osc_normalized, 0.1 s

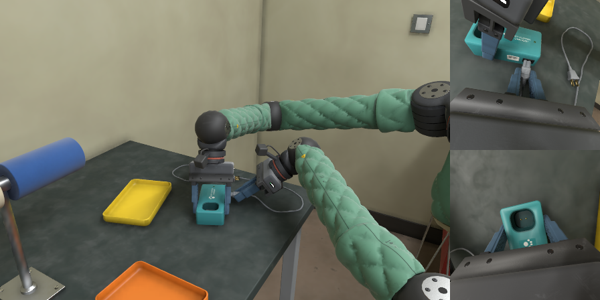R 756 -296 24, 14 30 -95, 90 -43 0, 70. L 658 -333 24, 70 -36 -62, -46 -89 0, 18. Camera 1026 462 556, -34 -84 -41, -93 38 0

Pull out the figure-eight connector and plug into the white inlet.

[0.001, -0.003, 0.005, 0.000, 0.000, 0.000, -0.08, -0.030, 0.015, 0.003, 0.000, 0.000, 0.000, 1.00]
